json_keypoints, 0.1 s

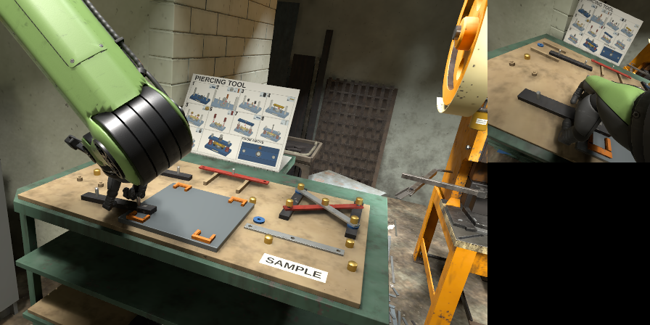R 303 -316 26, 12 19 -97, 84 -55 0, 22, tips 17 21 106, 17 73 108, 6 44 74, -10 40 66. Base. Camera -485 -413 427, 92 -22 -34, -19 -98 10
{"arm": {"points": [288.0, -339.0, 143.4, 284.9, -304.7, 26.5, 320.4, -327.8, 26.4], "thumb": [16.7, 20.8, 106.0], "index": [16.6, 72.8, 107.8], "middle": [6.4, 43.7, 74.4], "ring": [-10.1, 40.4, 66.1]}, "base": [0.0, 0.0, 0.000]}

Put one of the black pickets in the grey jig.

{"arm": {"points": [287.9, -339.1, 139.3, 285.0, -304.9, 22.3, 320.3, -328.0, 22.3], "thumb": [16.6, 20.7, 106.0], "index": [17.0, 72.9, 107.2], "middle": [6.4, 43.7, 74.5], "ring": [-9.5, 39.9, 66.5]}}
